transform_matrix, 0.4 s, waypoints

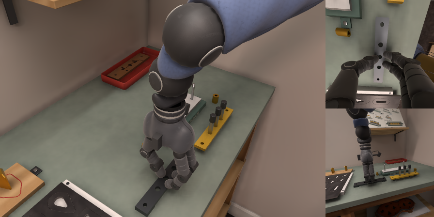R 597 -94 893, -1 0 -100, -94 -34 1, 10, tips 0 -14 177, 15 18 178, -15 18 178. Base. Camera 297 172 1403, 60 -50 -62, -61 -79 4
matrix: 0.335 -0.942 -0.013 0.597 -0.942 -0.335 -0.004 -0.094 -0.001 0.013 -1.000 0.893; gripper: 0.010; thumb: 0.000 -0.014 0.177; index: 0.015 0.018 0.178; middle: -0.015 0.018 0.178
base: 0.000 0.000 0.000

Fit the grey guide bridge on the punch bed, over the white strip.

matrix: 0.335 -0.942 -0.018 0.597 -0.942 -0.335 -0.006 -0.095 -0.001 0.019 -1.000 0.900; gripper: 0.000; thumb: 0.000 0.014 0.160; index: 0.015 -0.006 0.168; middle: -0.015 -0.006 0.168
